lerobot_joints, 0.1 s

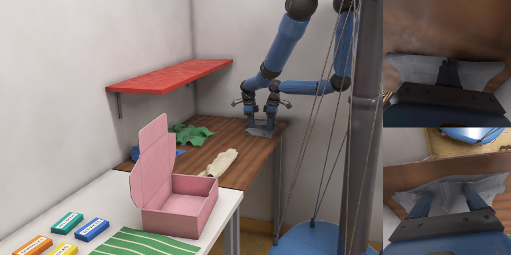R joints -15 -6 96 1 -84 -8, 406 -124 19, 10 4 -99, -39 92 0, 80. L joints -34 36 35 5 -75 -126, 502 -88 15, -10 -4 -99, 37 -93 0, 4. Torso joints 782. Base. Camera -588 1535 642, 66 -69 -31, -73 -68 -5
{"right_j1.pos": -15.2, "right_j2.pos": -6.1, "right_j3.pos": 95.6, "right_j4.pos": 0.8, "right_j5.pos": -83.6, "right_j6.pos": -7.8, "right_grip.pos": 85, "left_j1.pos": -33.6, "left_j2.pos": 36.1, "left_j3.pos": 35.1, "left_j4.pos": 5.2, "left_j5.pos": -74.7, "left_j6.pos": -126.1, "left_grip.pos": 4, "t1.pos": 781.9, "forward.pos": 0.0, "left.pos": 0.0, "turn_left.pos": 0.0}

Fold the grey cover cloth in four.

{"right_j1.pos": -15.2, "right_j2.pos": -5.9, "right_j3.pos": 94.2, "right_j4.pos": 0.8, "right_j5.pos": -82.3, "right_j6.pos": -7.9, "right_grip.pos": 85, "left_j1.pos": -33.5, "left_j2.pos": 36.4, "left_j3.pos": 34.5, "left_j4.pos": 5.3, "left_j5.pos": -74.4, "left_j6.pos": -126.3, "left_grip.pos": 3, "t1.pos": 781.8, "forward.pos": 0.0, "left.pos": 0.1, "turn_left.pos": 0.0}
